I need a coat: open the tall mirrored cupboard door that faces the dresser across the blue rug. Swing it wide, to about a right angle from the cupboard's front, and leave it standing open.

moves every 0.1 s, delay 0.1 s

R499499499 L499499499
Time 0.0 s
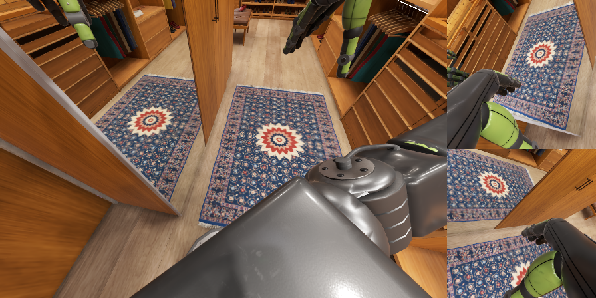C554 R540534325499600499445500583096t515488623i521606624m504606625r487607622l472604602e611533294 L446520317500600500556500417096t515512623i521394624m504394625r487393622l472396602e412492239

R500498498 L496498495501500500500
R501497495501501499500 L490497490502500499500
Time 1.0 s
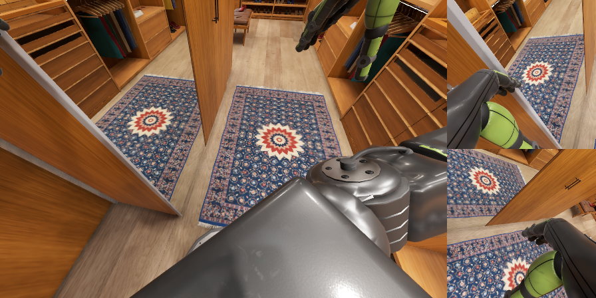C554 R543531319503600506449497586096t515488623i521606624m504606625r487607622l472604602e613530287 L421521303516595525555513417096t515512623i521394624m504394625r487393622l472396602e387505214

R504497492502502498500e502495484 L464516502508502491500e479534477
R504497493502501498500e502495484 L470515505507502492500e486528483
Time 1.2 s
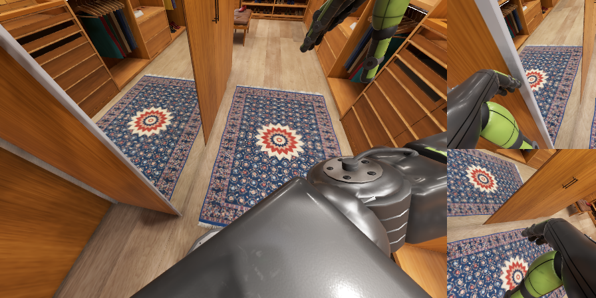C554 R545530317505600508450496587096t515488623i521606624m504606625r487607622l472604602e614529284 L413525303523592532555515418096t515512623i521395624m504394625r487393622l472396602e381513208

R503498494501501498500e501495487 L477512505505501493500
R503498494501501499500 L483509504504501495500
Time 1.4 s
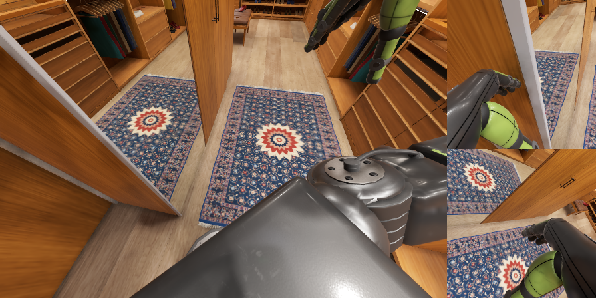C554 R545529315506599509451495587096t515488623i521606624m504606625r487607622l472604602e615528280 L408528304529589536554516418096t515512623i521394624m504394625r487393622l472396602e378519204

L490505503503501497500
L496502502
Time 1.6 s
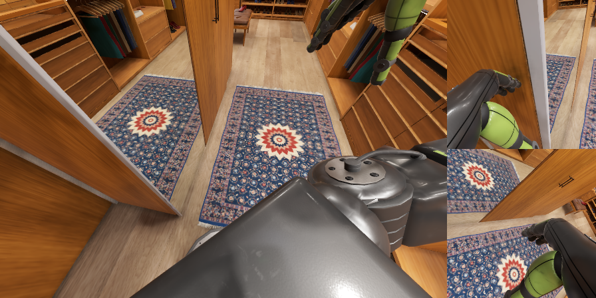C554 R546529314507599510451495587096t515488623i521606624m504606625r487607622l472604602e615527279 L405529305532587538554516418096t515512623i521394624m504394625r487393622l472396602e376523202

hold
R500499500
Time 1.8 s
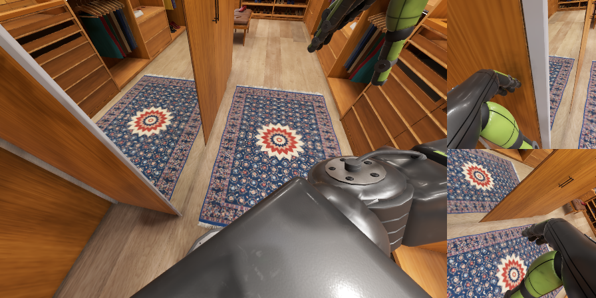C554 R546529314507599509451495587096t515488623i521606624m504606625r487607622l472604602e615527278 L404530305533586539554517417096t515512623i521394624m504394625r487393622l472396602e376524201

hold
hold
hold
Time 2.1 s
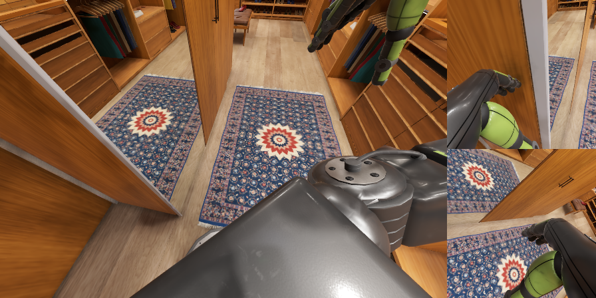C554 R546529314507599509451495587096t515488623i521606624m504606625r487607622l472604602e615527278 L404530305532586539554517418096t515512623i521394624m504394625r487393622l472396602e376524201

R499499499
hold
R499499500
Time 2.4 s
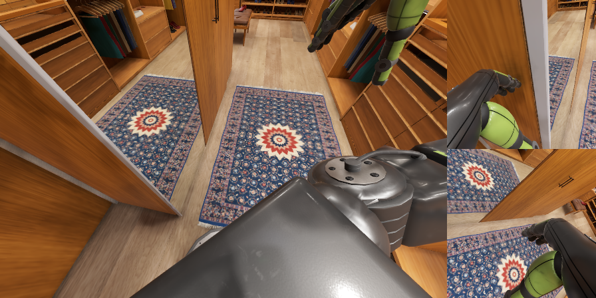C554 R546529314507599509451495587096t515488623i521606624m504606625r487607622l472604602e615527278 L404530305532586539554517418096t515512623i521394624m504394625r487393622l472396602e376524201

hold
hold
L501499505
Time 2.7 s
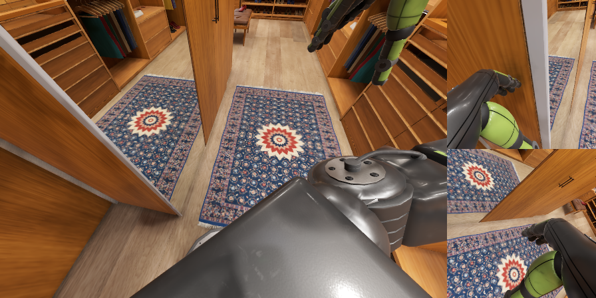C554 R546529314507599509451495587096t515488623i521606624m504606625r487607622l472604602e615527278 L404529305532586539554517418096t515512623i521394624m504394625r487393622l472396602e376524201

L503500510
L507500510
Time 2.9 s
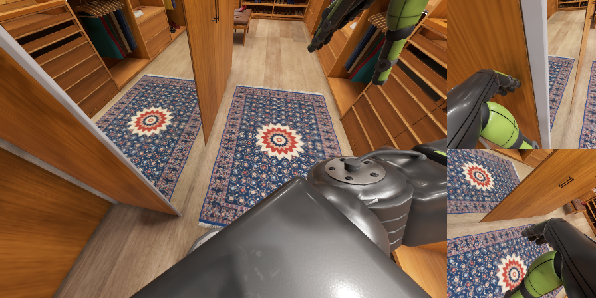C554 R546529314507599509451495587096t515488623i521606624m504606625r487607622l472604602e615527278 L404529306532586539554517418096t515512623i521395624m504394625r487393622l472396602e376524202

L511502509
L514502507i503496499
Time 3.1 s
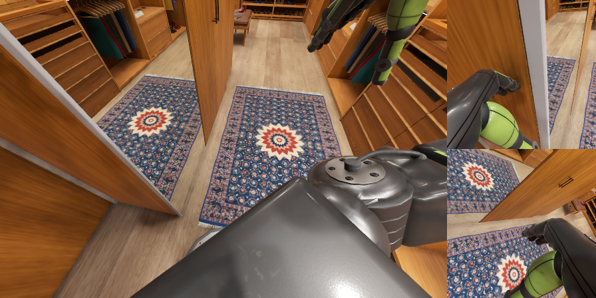C554 R546529314507599510451495587096t515488623i521606624m504606625r487607622l472604602e615527279 L405529308532586540555517418096t515512623i517397625m504394625r487393622l472396602e376523204

L517502505i506495499
L520502504i508495499
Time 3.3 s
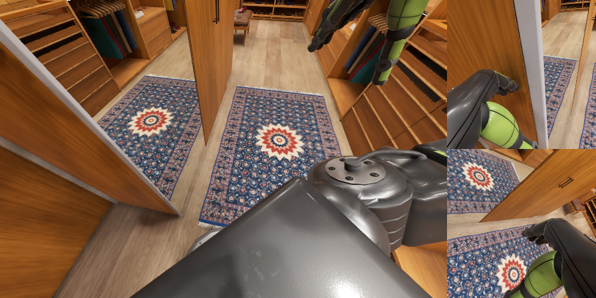C554 R546529314507599510451495587096t515488623i521606624m504606625r487607622l472604602e616527279 L407529308532586540556517419096t515512623i515397625m503394625r487393622l472396602e377522206

L520501504i510494499
L521500504i511494499
